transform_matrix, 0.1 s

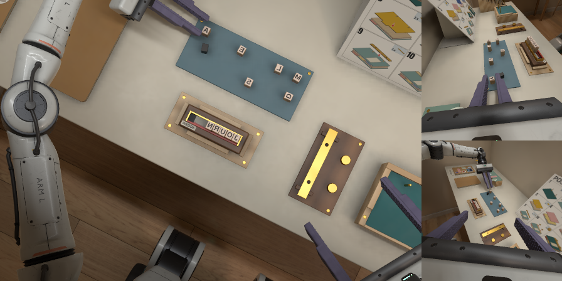R 391 -78 252, 42 69 -59, 85 -53 -1, 128. L 586 297 59, 1 -79 -62, -100 -2 0, 20. Base. Camera 306 126 1303, 8 4 -100, 46 -89 0
right matrix: 0.316 0.851 0.420 0.391 0.501 -0.525 0.688 -0.078 0.806 -0.007 -0.592 0.252; gripper: 0.128
left matrix: 0.009 -1.000 0.014 0.586 -0.616 -0.016 -0.787 0.297 0.787 -0.001 -0.617 0.059; gripper: 0.020
base: 0.000 0.000 0.000

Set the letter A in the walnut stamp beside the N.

left matrix: 0.010 -1.000 0.016 0.587 -0.619 -0.019 -0.785 0.295 0.785 -0.002 -0.619 0.054
